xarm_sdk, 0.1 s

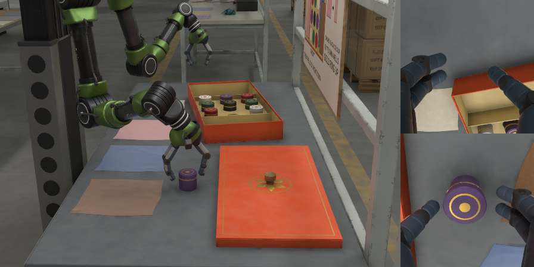R 434 -444 850, 0 0 -100, -94 -33 0, 69, tips 0 -44 146, 12 43 147, -12 43 146. L 344 578 944, 0 1 -100, 100 -10 0, 50, tips 0 34 145, 12 -33 147, -12 -33 147. Base. Camera 656 -1844 1480, -12 93 -34, 99 12 -2
right.set_servo_cartesian([434.4, -444.1, 850.0, -180.0, 0.3, -70.5])
right.set_gripper_position(467)
right.move_thumb(0.0, -43.6, 145.5)
right.move_index(11.5, 42.8, 146.5)
right.move_middle(-11.5, 42.7, 146.3)
left.set_servo_cartesian([343.9, 578.5, 943.7, -179.8, -0.4, 84.5])
left.set_gripper_position(337)
left.move_thumb(0.0, 34.0, 145.2)
left.move_index(11.5, -33.2, 146.5)
left.move_middle(-11.5, -32.9, 146.6)
base.move(0.0, 0.0, 0.0)

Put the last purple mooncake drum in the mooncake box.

right.set_servo_cartesian([434.7, -444.0, 846.4, -180.0, 0.2, -70.5])
right.set_gripper_position(464)
right.move_thumb(0.0, -44.3, 145.9)
right.move_index(11.5, 42.4, 146.5)
right.move_middle(-11.5, 42.3, 146.3)
left.set_servo_cartesian([344.0, 578.4, 943.7, -179.8, -0.4, 84.5])
left.set_gripper_position(336)
left.move_thumb(0.0, 34.1, 145.2)
left.move_index(11.5, -32.3, 146.1)
left.move_middle(-11.5, -32.1, 146.2)
